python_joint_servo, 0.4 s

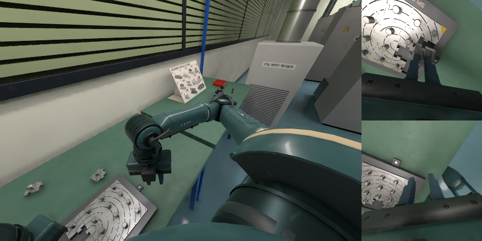R joints 75 41 -77 135 -96 100 129, 301 -121 111, 1 0 -100, -60 -80 0, 28. L joints 104 44 -113 136 -93 73 -57, 298 143 80, 0 0 -100, -52 85 0, 13. Torso joints 402. Base. Camera 96 -56 495, 62 -52 -59, -64 -77 0
right.servo_j([1.313, 0.714, -1.342, 2.349, -1.677, 1.748, 2.246])
right.gripper.move(0.028)
left.servo_j([1.808, 0.764, -1.978, 2.377, -1.630, 1.281, -1.002])
left.gripper.move(0.013)
torso.move(0.402)
base.move(0.000, 0.000, 0.000)

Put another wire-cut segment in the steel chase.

right.servo_j([1.313, 0.713, -1.342, 2.350, -1.677, 1.748, 2.247])
left.servo_j([1.763, 0.751, -2.006, 2.387, -1.690, 1.264, -1.102])
left.gripper.move(0.000)
